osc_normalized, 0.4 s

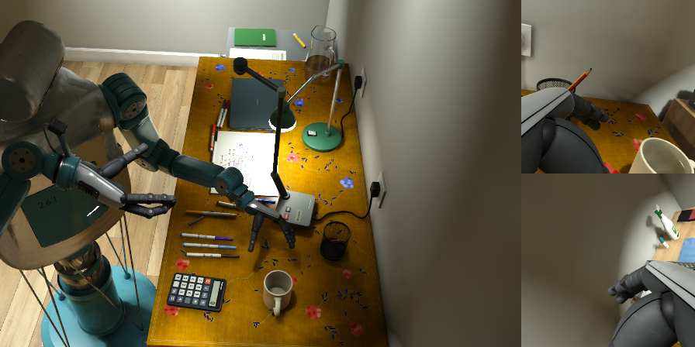R 442 86 1380, 14 97 -17, 92 -19 -34, 96, tips 15 -12 123, 21 106 124, 4 106 125. L 476 390 879, 67 -47 -57, -58 -82 0, 96, tips 15 12 123, 21 -106 124, 4 -106 125. Camera 1013 -221 2091, -47 48 -74, 69 73 4

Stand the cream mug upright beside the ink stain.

[0.000, 0.000, 0.000, 0.000, 0.000, 0.000, -1.00, 0.000, 0.000, 0.000, 0.000, 0.000, 0.000, 0.000, 0.000, 0.000, 0.122, -0.068, -0.094, 0.000, 0.000, 0.000, -1.00, 0.000, -0.008, 0.007, 0.000, 0.015, 0.007, 0.000, 0.012, 0.000]
